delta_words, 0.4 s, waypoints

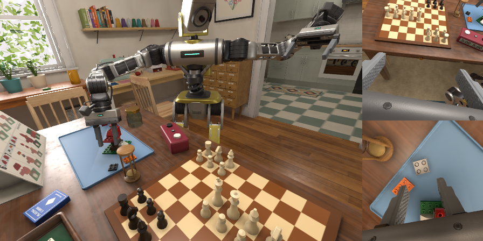R -290 324 519, 3 97 -24, -99 1 -11, 44. L 438 76 637, -62 61 -49, -59 5 81, 110. Base. Camera 428, -3 43 90, 100 6 0

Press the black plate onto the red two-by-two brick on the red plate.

R right 5 down 62 near 28 tipaway 2 ccw 3 L right 0 B500500500
